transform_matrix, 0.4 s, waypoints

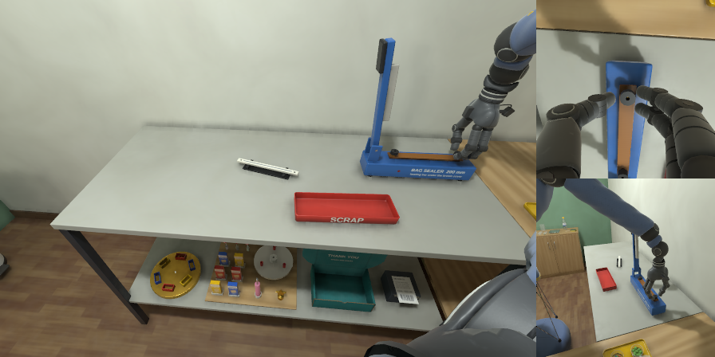R 502 -930 103, 1 0 -100, -86 51 -1, 31, tips 0 -28 177, 15 26 178, -15 27 178. Camera 130 -45 589, 69 -32 -65, -42 -91 -1
matrix: -0.507 -0.862 0.010 0.502 -0.862 0.507 0.000 -0.930 -0.005 -0.009 -1.000 0.103; gripper: 0.031; thumb: 0.000 -0.028 0.177; index: 0.015 0.026 0.178; middle: -0.015 0.027 0.178

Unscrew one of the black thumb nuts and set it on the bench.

matrix: -0.988 -0.153 0.002 0.500 -0.153 0.988 -0.002 -0.932 -0.001 -0.002 -1.000 0.103; gripper: 0.032; index: 0.015 0.027 0.178
